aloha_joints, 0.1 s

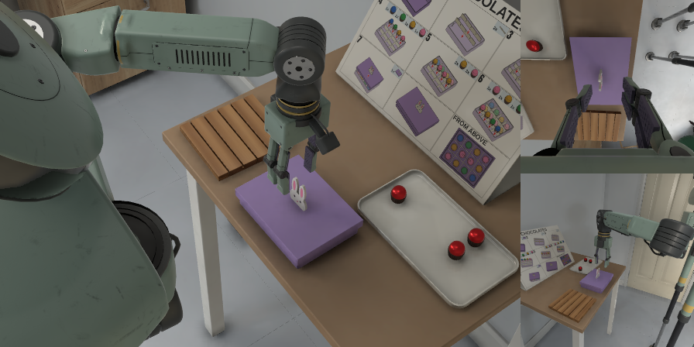R joints -86 106 79 125 71 89 49, 582 134 144, 0 0 -100, -100 -1 0, 50. Torso joints 617. Base. Camera 99 -472 1054, 36 53 -76, 82 -57 0
[-1.500, 1.852, 1.381, 2.176, 1.236, 1.562, 0.860, 0.42, 0.617, 0.000, 0.000, 0.000]

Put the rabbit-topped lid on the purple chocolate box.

[-1.545, 1.884, 1.290, 2.218, 1.153, 1.599, 0.839, 0.42, 0.617, 0.000, 0.000, 0.000]
